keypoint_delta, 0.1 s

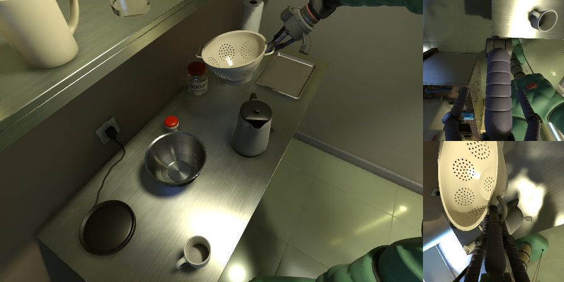R 208 468 727, -58 81 12, 58 30 75, 12. L -96 428 -105, 0 100 0, 4 0 100, 102. Camera 822, 1 82 58, 100 -1 0

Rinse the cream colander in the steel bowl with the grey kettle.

R555508533506502521494495502 L500500500500500500500500500
